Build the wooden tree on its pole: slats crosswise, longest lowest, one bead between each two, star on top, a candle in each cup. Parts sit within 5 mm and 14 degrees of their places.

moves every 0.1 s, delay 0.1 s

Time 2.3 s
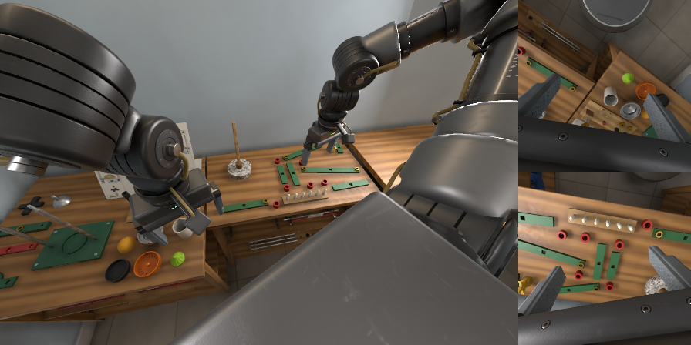C550 R551608364500600500416500446110e596502343 L466589294500600500416500446110e408503278

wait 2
R501500500500499500500
R502499502
R504499503500497501500
R505499504500496502500
R507499505500495502500e508500495
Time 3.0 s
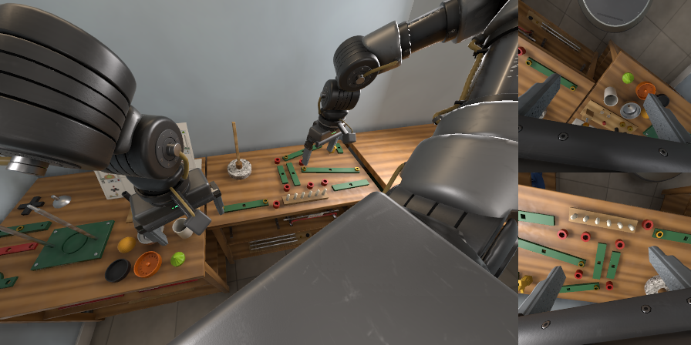C550 R552608365499600500418499443110e598503342 L466589294500600500416500446110e408503278

R509498507500494502500e507499494
R511497508500492502500e509500493
R512498509500491503500e513503492
R514498510500490503500e514504492
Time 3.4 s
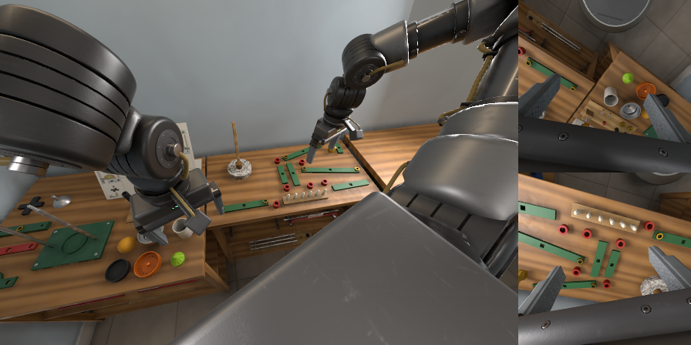C550 R555608368496600500423497436110e602503339 L466589294500600500416500446110e408503278

R516499510500489504500e515505491
R517499511501488505500e517506490
R518499510501486505500
R519500510502485505500
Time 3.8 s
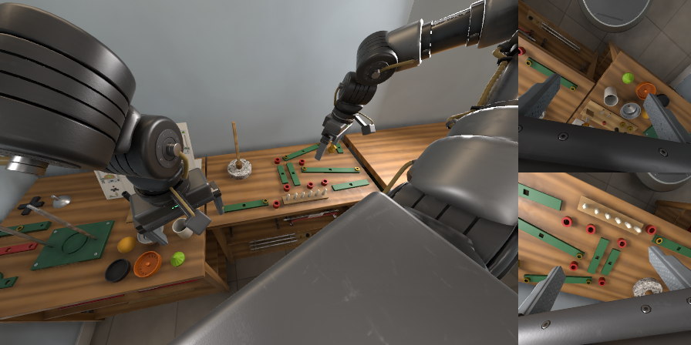C550 R562607372490599499435492425110e609505335 L466589294500600500416500446110e408503278

R520501510502484506500
R521503511503483507500
R523504510504481507500
R523506509505480508500
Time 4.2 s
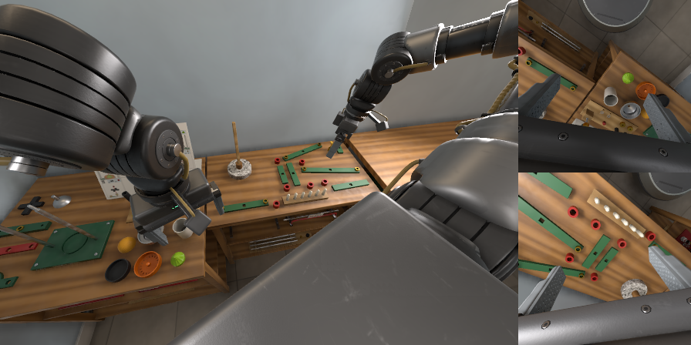C550 R570608376481598499454490412110e617510331 L466589294500600500416500446110e408503278

R523507509506479508500
R522508508507478509500e518519490
R522510508508476509500e519522490
R521513507509475509500e518524491
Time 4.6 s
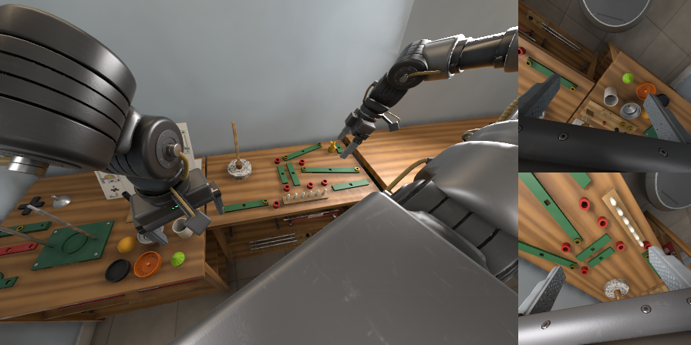C550 R579611380470595500483494402110e624517326 L466589294500600500416500446110e408503278

R520515506511475509500e515524493
R519517505512474509500e514523493
R517518505513473509500e512526496
R516519505515473508500e510526497
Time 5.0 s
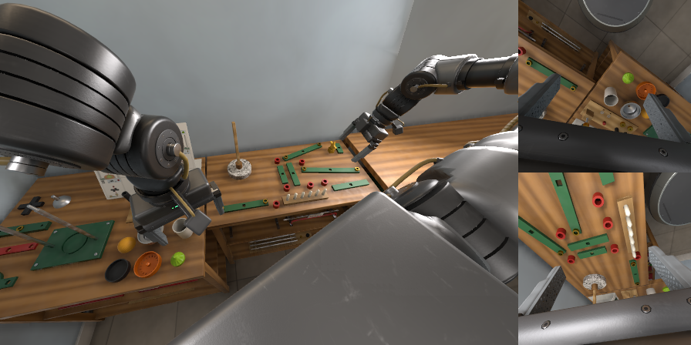C550 R588618382456590501523512403110e630527324 L466589294500600500416500446110e408503278

R513521505516473508500e509526498
R512522504517472508500e507527500
R510522504518471508500e505527502
R508522505520471508500e503526503
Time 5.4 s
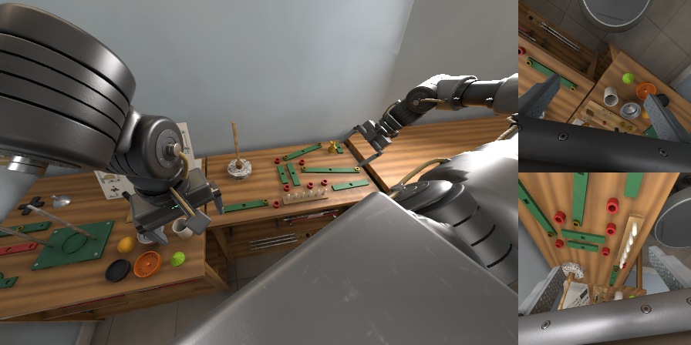C550 R592625384447585501550533420110e632538324 L466589294500600500416500446110e408503278

R505522505521471507500e502525504
R503521505522472506500e500523505
R502520505523472506500e498522506
R502519506523472505500e495522508
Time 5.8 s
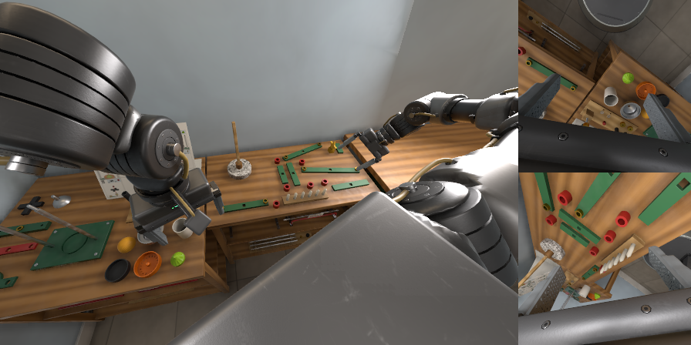C550 R594634386438578502570557458110e632547326 L466589294500600500416500446110e408503278

R500519507523473504500e495521510
R499517508524473504500e494518511
R498515508524473503500e492516512
R498513508524473502500
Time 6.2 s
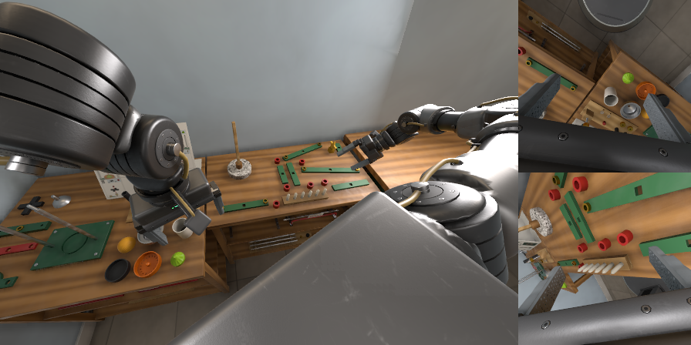C550 R595641389432573502573568506110e630554330 L466589294500600500416500446110e408502278

R497510509524474502500
R498509509524476502500
R498507510523476502500e491508511
R498505511522477501500
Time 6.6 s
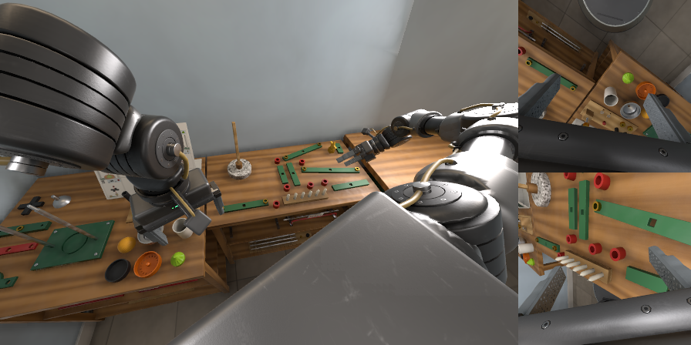C550 R594646392429571501561560551110e627559334 L466589294500600500416500446110e408503278

R497502513524476501500
R498502512523477500500
R499502510519481500500
R499499510518482500500
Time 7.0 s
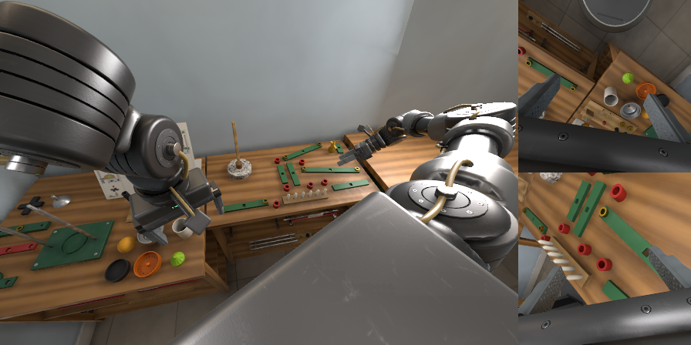C550 R593647397428570501538538585110e622561339 L466589294500600500416500446110e408502278

R499498510517483500500
R499497510516485499500
R499497509515486499500
R500497508513488499500
